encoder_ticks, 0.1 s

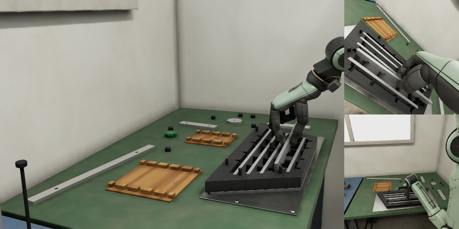R joints -23 -10 132 -20 -90 22, 454 95 71, -1 -7 -100, 99 -11 0, 3, tips 20 44 148, 31 66 150, 8 66 150, -14 52 67. Torso joints 726. Base. Camera 426 1174 417, 31 -92 -25, -95 -31 -4
1789,1929,3553,1821,1024,2294,3,20,44,148,31,66,150,8,66,150,-14,52,67,726,0,0,2048

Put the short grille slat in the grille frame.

1776,1938,3546,1816,1016,2311,0,22,61,143,29,56,146,7,58,146,-14,52,67,726,0,0,2048
